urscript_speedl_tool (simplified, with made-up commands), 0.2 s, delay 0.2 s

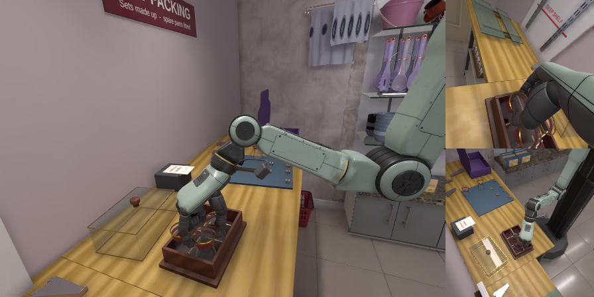R -66 350 392, 1 100 0, -93 1 -37, 29, tips 18 22 149, 20 88 150, 8 54 76, -13 52 67. Camera 441, -2 33 94, 100 6 0

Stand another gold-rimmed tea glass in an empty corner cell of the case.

speedl(in_tool([0.001, -0.003, -0.005, 0.00, 0.00, 0.00]), a=5)
rq_move(180)
set_thumb([0.002, -0.015, 0.000])
set_index([0.000, 0.014, 0.000])
set_middle([0.000, 0.000, 0.000])
set_ring([0.000, 0.000, 0.000])
